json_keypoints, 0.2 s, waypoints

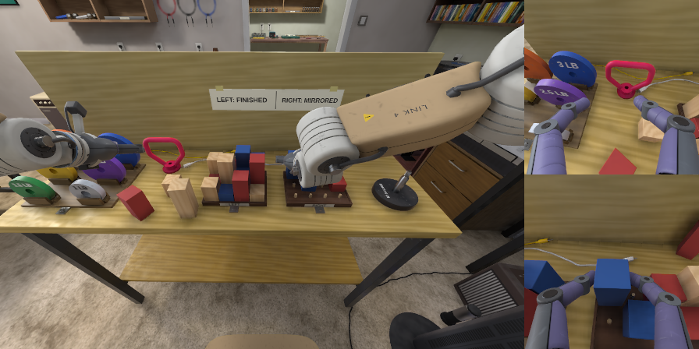R 567 -100 93, 84 -1 -54, -2 -100 0, 35, tips 0 -26 145, 0 26 146. L 505 354 159, 81 14 -57, 17 -98 0, 60, tips 0 39 146, 0 -38 147. Base. Head 0 41. Camera 119 2 422, 75 0 -66, 0 -100 0
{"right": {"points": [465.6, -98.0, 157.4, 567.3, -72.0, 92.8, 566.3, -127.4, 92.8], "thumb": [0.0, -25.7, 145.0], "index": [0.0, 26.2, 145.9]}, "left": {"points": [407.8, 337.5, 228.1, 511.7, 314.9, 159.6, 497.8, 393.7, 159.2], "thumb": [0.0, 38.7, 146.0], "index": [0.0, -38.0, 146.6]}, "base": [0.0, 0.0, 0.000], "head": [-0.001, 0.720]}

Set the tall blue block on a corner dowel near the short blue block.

{"right": {"points": [465.4, -98.8, 150.9, 566.2, -79.2, 85.5, 565.7, -120.7, 85.3], "thumb": [0.0, 0.0, 134.6], "index": [0.0, -11.7, 128.1]}, "left": {"points": [408.9, 337.3, 227.8, 512.9, 314.2, 159.1, 498.5, 394.3, 158.7], "thumb": [0.0, 38.4, 145.9], "index": [0.0, -38.3, 146.6]}, "base": [0.0, 0.1, 0.000]}
